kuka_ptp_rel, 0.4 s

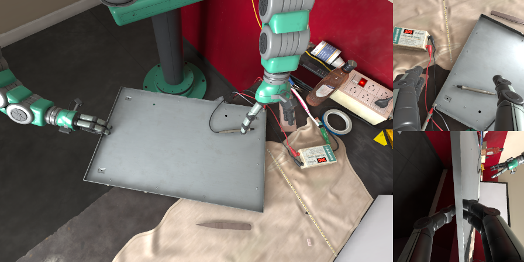R joints 32 23 22 18 41 28 -145, 596 -480 767, 57 75 -34, 20 28 94, 0, tips 0 -9 145, 12 7 146, -12 7 147. L joints 8 20 -18 9 13 18 100, 859 -21 875, 43 -9 -90, -21 -98 0, 126, tips 0 75 145, 12 -74 147, -12 -74 147. Camera 978 -338 1395, -34 20 -92, 46 89 2

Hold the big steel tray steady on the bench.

R: PTP_REL {A1 0.38, A2 0.10, A3 0.12, A4 -0.21, A5 -0.50, A6 0.30, A7 0.11}
